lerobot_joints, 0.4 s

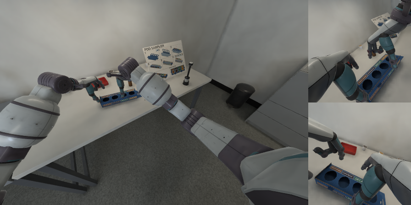R joints 75 19 -34 96 26 -84 41, 856 -37 82, 3 21 -98, 100 1 4, 77, tips 21 -8 153, 21 123 155, 9 55 87. L joints 77 33 -38 98 50 -65 19, 848 94 99, 11 -25 -96, -90 39 -20, 61, tips 21 -3 153, 21 -113 155, 9 -55 93. Torso joints 387. Base. Head -23 45. Camera 226 -30 539, 65 -27 -71, -39 -92 0
{"right_j1.pos": 75.4, "right_j2.pos": 18.6, "right_j3.pos": -34.2, "right_j4.pos": 96.4, "right_j5.pos": 26.3, "right_j6.pos": -84.4, "right_j7.pos": 40.8, "right_grip.pos": 64, "right_thumb_x.pos": 21.1, "right_thumb_y.pos": -7.7, "right_thumb_z.pos": 153.2, "right_index_x.pos": 21.5, "right_index_y.pos": 123.3, "right_index_z.pos": 154.7, "right_middle_x.pos": 8.6, "right_middle_y.pos": 55.3, "right_middle_z.pos": 86.7, "left_j1.pos": 77.0, "left_j2.pos": 33.4, "left_j3.pos": -38.3, "left_j4.pos": 98.4, "left_j5.pos": 50.1, "left_j6.pos": -65.1, "left_j7.pos": 19.4, "left_grip.pos": 51, "left_thumb_x.pos": 21.3, "left_thumb_y.pos": -3.0, "left_thumb_z.pos": 153.3, "left_index_x.pos": 21.2, "left_index_y.pos": -113.2, "left_index_z.pos": 154.6, "left_middle_x.pos": 8.7, "left_middle_y.pos": -54.6, "left_middle_z.pos": 92.9, "t1.pos": 387.0, "forward.pos": 0.0, "left.pos": 0.0, "turn_left.pos": 0.0, "pan.pos": -22.9, "tilt.pos": 45.3}

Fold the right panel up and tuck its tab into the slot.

{"right_j1.pos": 66.7, "right_j2.pos": 27.6, "right_j3.pos": -30.0, "right_j4.pos": 107.1, "right_j5.pos": 22.9, "right_j6.pos": -69.0, "right_j7.pos": 36.8, "right_grip.pos": 55, "right_thumb_x.pos": 21.2, "right_thumb_y.pos": 1.3, "right_thumb_z.pos": 153.3, "right_index_x.pos": 21.5, "right_index_y.pos": 113.9, "right_index_z.pos": 154.8, "right_middle_x.pos": 8.6, "right_middle_y.pos": 55.0, "right_middle_z.pos": 91.8, "left_j1.pos": 78.0, "left_j2.pos": 29.7, "left_j3.pos": -39.5, "left_j4.pos": 97.9, "left_j5.pos": 43.9, "left_j6.pos": -70.1, "left_j7.pos": 28.7, "left_grip.pos": 60, "left_thumb_x.pos": 21.5, "left_thumb_y.pos": 4.9, "left_thumb_z.pos": 153.4, "left_index_x.pos": 21.3, "left_index_y.pos": -120.5, "left_index_z.pos": 154.9, "left_middle_x.pos": 8.7, "left_middle_y.pos": -54.6, "left_middle_z.pos": 93.0, "t1.pos": 386.8, "forward.pos": 0.0, "left.pos": 0.0, "turn_left.pos": 0.0, "pan.pos": -22.9, "tilt.pos": 45.3}
